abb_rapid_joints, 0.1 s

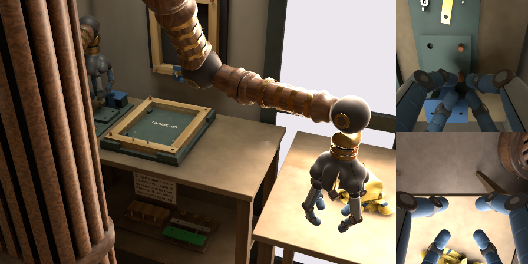R joints -17 39 113 114 145 95 24, 267 -607 138, 0 0 -100, 63 77 0, 65, tips 0 -42 179, 42 0 179, 0 42 179, -42 0 179. L joints -3 14 26 85 -6 -98 -63, 609 414 80, 0 0 -100, -78 63 0, 23, tips 0 21 179, 22 0 179, 0 -21 179, -21 0 179. Torso joints 604. Base. Camera -626 -723 895, 75 41 -52, 48 -88 -1
T_ROB_R: MoveAbsJ [-17.0,38.7,112.6,113.9,144.6,95.4,24.4], vmax, fine, tool0;
T_ROB_R: g_MoveTo 64.6;
T_ROB_R: Set_thumb [0.0,-42.5,179.0];
T_ROB_R: Set_index [42.1,-0.1,178.6];
T_ROB_R: Set_middle [-0.3,41.8,178.6];
T_ROB_R: Set_ring [-42.0,0.2,178.7];
T_ROB_L: MoveAbsJ [-2.9,13.9,26.4,85.3,-6.1,-97.6,-62.7], vmax, fine, tool0;
T_ROB_L: g_MoveTo 23.2;
T_ROB_L: Set_thumb [0.0,21.4,178.5];
T_ROB_L: Set_index [22.1,-0.4,179.4];
T_ROB_L: Set_middle [0.2,-21.4,178.6];
T_ROB_L: Set_ring [-21.5,-0.4,178.8];
Set_torso [604.4];
Set_base [0.0,0.0,0.0];

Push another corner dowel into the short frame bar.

T_ROB_R: g_MoveTo 64.9;
T_ROB_R: Set_thumb [0.0,-42.1,178.6];
T_ROB_R: Set_index [41.5,0.0,178.9];
T_ROB_R: Set_middle [-0.3,42.1,178.7];
T_ROB_R: Set_ring [-41.7,0.3,178.8];
T_ROB_L: MoveAbsJ [-2.9,13.9,26.3,85.1,-6.1,-97.4,-62.7], vmax, fine, tool0;
T_ROB_L: g_MoveTo 23.5;
T_ROB_L: Set_thumb [0.0,21.5,178.5];
T_ROB_L: Set_index [22.3,-0.5,179.3];
T_ROB_L: Set_middle [0.2,-21.4,179.0];
T_ROB_L: Set_ring [-22.2,-0.4,179.5];
